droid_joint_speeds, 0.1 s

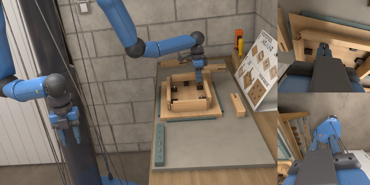R joints -20 -18 124 0 -106 50, 305 -134 167, 0 0 -100, -50 -87 0, 40. L joints 74 11 80 -2 -90 -24, 195 631 95, -2 3 -100, 76 -64 -4, 8. Torso joints 831. Base. Camera 1193 -375 753, -76 47 -44, 58 80 -13

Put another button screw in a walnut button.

[0.01, 0.00, 0.00, 0.00, 0.00, -0.01, 0.58, -0.03, 0.00, -0.07, -0.04, 0.07, 0.03, 1.00, 0.000, 0.000, 0.000, 0.00]
